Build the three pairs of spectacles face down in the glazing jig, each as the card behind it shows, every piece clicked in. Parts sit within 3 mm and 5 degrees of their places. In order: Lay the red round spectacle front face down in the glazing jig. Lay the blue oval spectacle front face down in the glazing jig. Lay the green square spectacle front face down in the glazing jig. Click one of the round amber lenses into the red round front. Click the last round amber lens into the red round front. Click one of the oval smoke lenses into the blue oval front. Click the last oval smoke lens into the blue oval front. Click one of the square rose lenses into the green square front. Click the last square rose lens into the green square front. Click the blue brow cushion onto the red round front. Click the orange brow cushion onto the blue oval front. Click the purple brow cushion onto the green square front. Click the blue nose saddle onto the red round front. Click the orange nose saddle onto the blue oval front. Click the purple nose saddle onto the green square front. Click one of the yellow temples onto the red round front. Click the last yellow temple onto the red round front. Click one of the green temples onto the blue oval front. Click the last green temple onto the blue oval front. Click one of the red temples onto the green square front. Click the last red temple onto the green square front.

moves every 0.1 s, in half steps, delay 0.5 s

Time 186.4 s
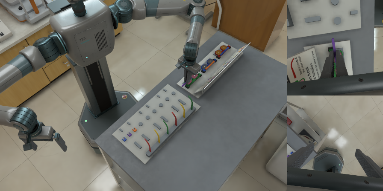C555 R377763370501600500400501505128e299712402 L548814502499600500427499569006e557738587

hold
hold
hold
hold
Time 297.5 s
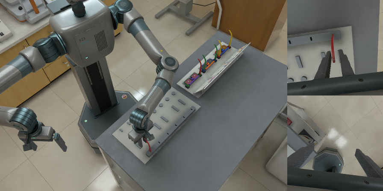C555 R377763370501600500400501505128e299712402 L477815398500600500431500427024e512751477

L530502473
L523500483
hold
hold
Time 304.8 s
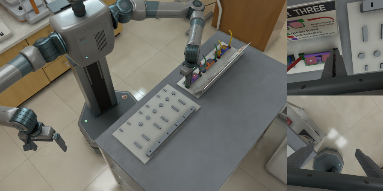C555 R377763370501600500400501505128e300712402 L546814496500600499430500428004e557744581

hold
L499498503500500500512
hold
hold
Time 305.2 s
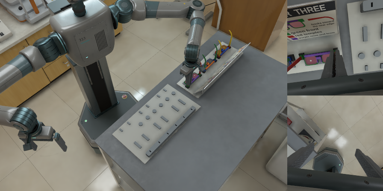C555 R377763370501600500400501505128e299712402 L546814496500600499430500428004e557744581

hold
L498490501
L498474501
L498448501e505476497
L499420503
L499396503
L499376503
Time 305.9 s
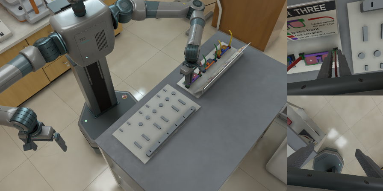C555 R377763370501600500400501505128e299712402 L546814496500600499430500428016e557744581

L494368506500500500540
L485364514500500500540
L469370529501500502540
L452382547501500502531
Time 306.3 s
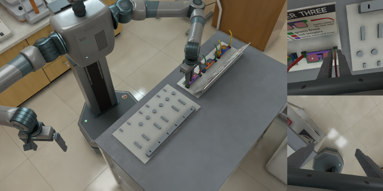C555 R377763370501600500400501505128e299712402 L546806496501600499430500428016e558739581

L437400562
L430422569
L433444566e495470534
L445460554
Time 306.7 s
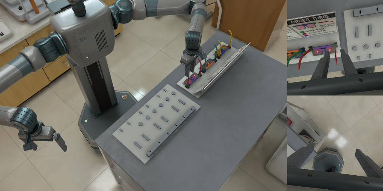C555 R377763370501600500400501505128e299712402 L545789497501600499431500428049e559734581

L461476539
L476488522
hold
hold
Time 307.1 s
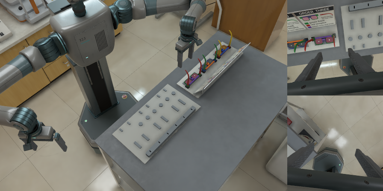C555 R377763370501600500400501505128e299712402 L536771506501600499431499428080e558727586

hold
hold
hold
hold
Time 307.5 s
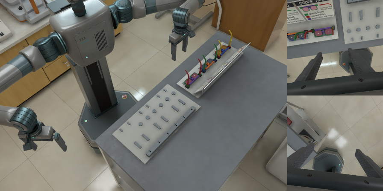C555 R377763370501600500400501505128e299712402 L530767512500600499431500428080e558725588

L498500501
hold
hold
L498498501
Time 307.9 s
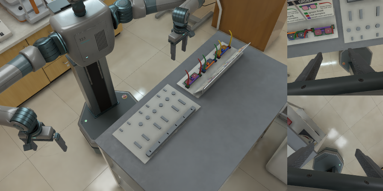C555 R377763370501600500400501505128e299712402 L530767512500600499431499428080e558725588

hold
hold
hold
hold
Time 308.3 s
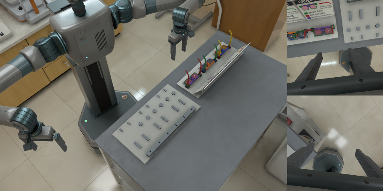C555 R377763370501600500400501505128e299712402 L530767512500600499431499428080e558725588

done
